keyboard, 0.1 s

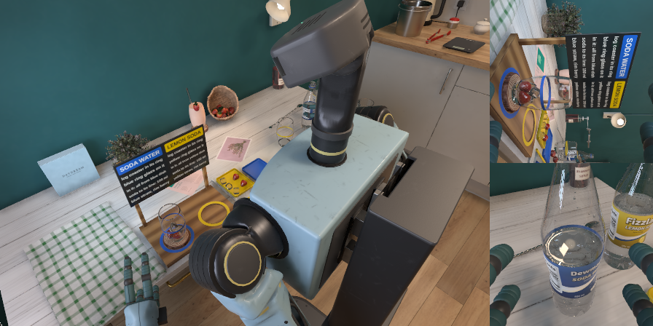R 291 684 1154, -28 37 89, 95 0 30, 86, tips 19 -51 131, 19 51 131, -19 51 131, -19 -51 131. L -270 657 353, -29 7 96, 3 -100 8, 112, tips 19 66 131, 19 -66 131, -19 -66 131, -19 66 131. Base. Camera 823, -3 65 76, 100 4 0

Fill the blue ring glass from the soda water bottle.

R> a3 f5 w10 x1
